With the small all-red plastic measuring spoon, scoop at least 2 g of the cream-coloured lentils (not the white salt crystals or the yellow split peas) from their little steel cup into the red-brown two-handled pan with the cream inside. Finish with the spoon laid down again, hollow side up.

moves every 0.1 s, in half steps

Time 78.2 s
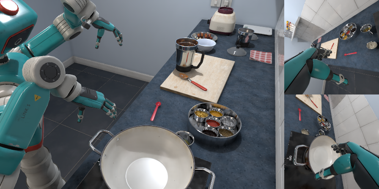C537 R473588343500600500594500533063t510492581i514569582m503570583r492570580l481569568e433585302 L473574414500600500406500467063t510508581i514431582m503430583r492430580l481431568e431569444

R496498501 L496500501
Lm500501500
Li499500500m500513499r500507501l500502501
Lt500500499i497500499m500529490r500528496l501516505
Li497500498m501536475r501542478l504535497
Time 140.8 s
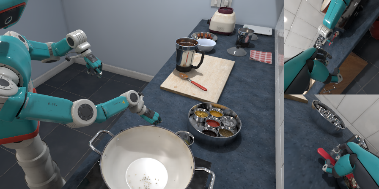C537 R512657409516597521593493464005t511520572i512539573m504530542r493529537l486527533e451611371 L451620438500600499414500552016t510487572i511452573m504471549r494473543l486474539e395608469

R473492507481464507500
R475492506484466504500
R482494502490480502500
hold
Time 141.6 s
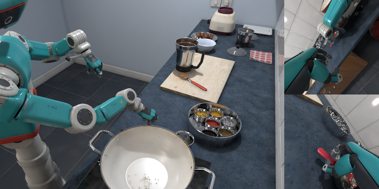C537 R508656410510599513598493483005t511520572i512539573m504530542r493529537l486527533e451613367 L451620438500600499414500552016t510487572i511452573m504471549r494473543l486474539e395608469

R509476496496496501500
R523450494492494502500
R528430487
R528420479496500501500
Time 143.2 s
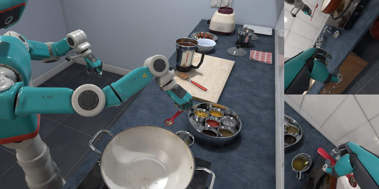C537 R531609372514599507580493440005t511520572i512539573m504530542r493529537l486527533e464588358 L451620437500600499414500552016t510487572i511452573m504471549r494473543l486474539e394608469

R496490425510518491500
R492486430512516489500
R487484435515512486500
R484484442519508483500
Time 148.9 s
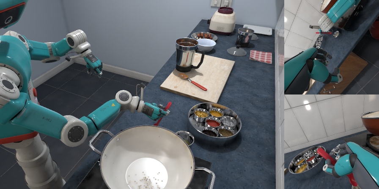C537 R522630398581537546551495414005t511520572i512539573m504530542r493528537l485527534e444621363 L451620438500600499414500552016t510487572i511452573m504471549r494473543l486474539e394608469

R495526495
R495514495501500498500
hold
hold
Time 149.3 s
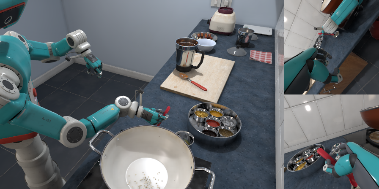C537 R521635398582535546551495414005t511520572i512539573m504530542r493528537l485527534e444622363 L451620438500600499414500552016t510487572i511452573m504471549r494473543l486474539e394608469

hold
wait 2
R499498494
hold
R499498494
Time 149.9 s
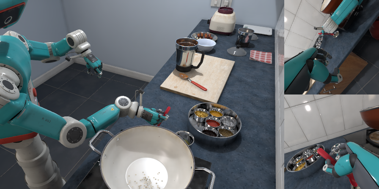C537 R522635398582535546551495414005t511520572i512539573m504530542r493528537l485527534e444622363 L451620438500600499414500552016t510487572i511452573m504471549r494473543l486474539e394608469

hold
hold
R494510493t502506497
R491522490
R491526490
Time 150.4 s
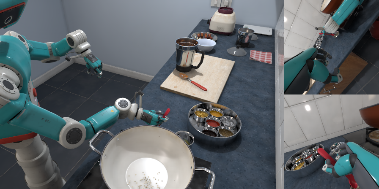C537 R521637397582535546551495414005t511520572i512539573m504530542r493528537l485527534e443623362 L451620438500600499414500552016t510487572i511452573m504471549r494473543l486474539e394608469

R492524492
R492522494500502502500t499500502i499504502m500498505r500498504l501498503
R492520494497502505500t499498502m500499507r500499506l501499505
R492514494496502507500t499498502i499505502
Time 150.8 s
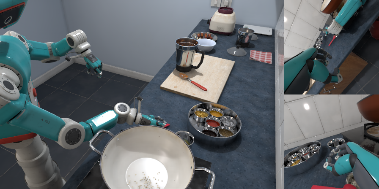C537 R520642396582535546550495414000t512524571i512536572m504528544r493526539l486526536e442623363 L451620438500600499414500552016t510487572i511452573m504471549r494473543l486474539e394608469

R494506493l500500502
Rr500500501l500500501
hold
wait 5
R496498499498500500500
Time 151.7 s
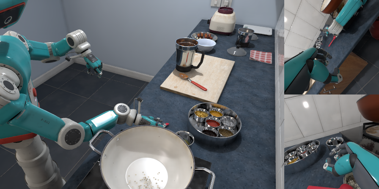C537 R519644395581538544550495413001t511523572i512539573m504529549r493527543l486526539e442623363 L451620438500600499414500552016t510487572i511452573m504471549r494473543l486474539e394608469

R494494508487500505500
R490488517474500510500
R487486522468502514500
R485486522466502514500
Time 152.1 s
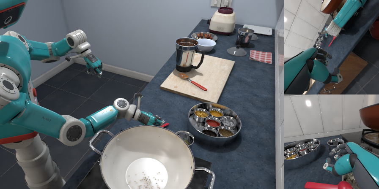C537 R518643399578550537550485415001t511523572i512539573m504529549r493527543l486526539e442622366 L451620438500600499414500552016t510487572i511452573m504471549r494473543l486474539e394608469

R486486520466500514500
R488486517468500514500e516476523
R489484515468500514500e521472520
R490482509466502512500e521472520
